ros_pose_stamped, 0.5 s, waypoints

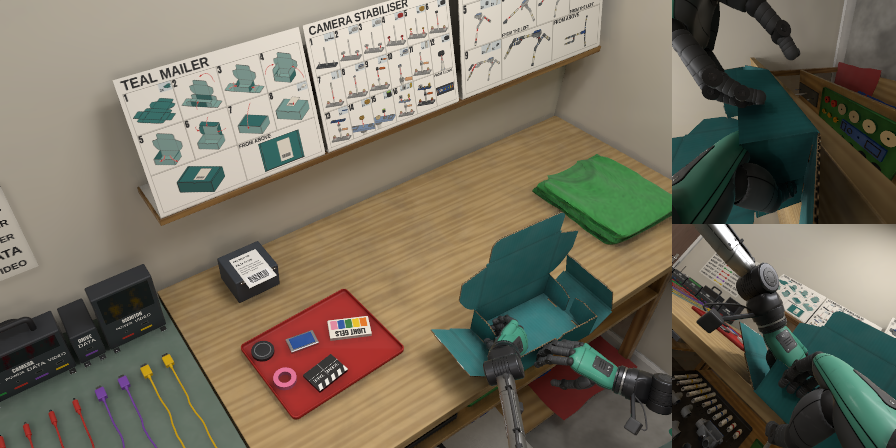R 390 81 875, 64 29 -71, 65 29 70, 45, tips 15 17 124, 21 77 126, 4 77 125, -12 77 122, -27 79 110. L 526 114 868, 78 -10 -62, 14 99 0, 0, tips 15 -37 125, 21 -51 126, 4 -50 125, -12 -49 121, -28 -60 109. Base. Camera -29 888 2019, 63 -40 -66, -55 -83 -2
right_pose: {position: {x: 0.3899, y: 0.0809, z: 0.8753}, orientation: {x: 0.503, y: 0.777, z: 0.320, w: 0.202}}
right_gripper: {position: 0.0450}
right_thumb: {thumb_x: 0.0148, thumb_y: 0.0168, thumb_z: 0.1244}
right_index: {index_x: 0.0208, index_y: 0.0769, index_z: 0.1257}
right_middle: {middle_x: 0.0040, middle_y: 0.0767, middle_z: 0.1255}
right_ring: {ring_x: -0.0123, ring_y: 0.0772, ring_z: 0.1219}
right_little: {little_x: -0.0268, little_y: 0.0789, little_z: 0.1096}
left_pose: {position: {x: 0.5261, y: 0.1141, z: 0.8685}, orientation: {x: 0.062, y: 0.897, z: -0.028, w: 0.437}}
left_gripper: {position: 0.0000}
left_thumb: {thumb_x: 0.0154, thumb_y: -0.0366, thumb_z: 0.1247}
left_index: {index_x: 0.0209, index_y: -0.0507, index_z: 0.1256}
left_middle: {middle_x: 0.0041, middle_y: -0.0501, middle_z: 0.1252}
left_ring: {ring_x: -0.0124, ring_y: -0.0489, ring_z: 0.1214}
left_little: {little_x: -0.0279, little_y: -0.0596, little_z: 0.1087}
base: {forward: 0.0000, left: 0.0000, turn_left: 0.000}

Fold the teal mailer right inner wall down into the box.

right_pose: {position: {x: 0.3613, y: 0.0417, z: 0.8929}, orientation: {x: 0.503, y: 0.778, z: 0.319, w: 0.200}}
right_thumb: {thumb_x: 0.0148, thumb_y: 0.0159, thumb_z: 0.1243}
right_index: {index_x: 0.0208, index_y: 0.0763, index_z: 0.1256}
right_middle: {middle_x: 0.0039, middle_y: 0.0774, middle_z: 0.1253}
right_ring: {ring_x: -0.0124, ring_y: 0.0774, ring_z: 0.1219}
right_little: {little_x: -0.0272, little_y: 0.0795, little_z: 0.1094}
left_pose: {position: {x: 0.5255, y: 0.1145, z: 0.8596}, orientation: {x: 0.065, y: 0.894, z: -0.031, w: 0.442}}
left_thumb: {thumb_x: 0.0177, thumb_y: -0.0470, thumb_z: 0.1217}
left_index: {index_x: 0.0208, index_y: -0.0496, index_z: 0.1256}
left_middle: {middle_x: 0.0039, middle_y: -0.0477, middle_z: 0.1241}
left_ring: {ring_x: -0.0124, ring_y: -0.0467, ring_z: 0.1210}
left_little: {little_x: -0.0277, little_y: -0.0588, little_z: 0.1086}
base: {forward: -0.0008, left: 0.0002, turn_left: 0.001}
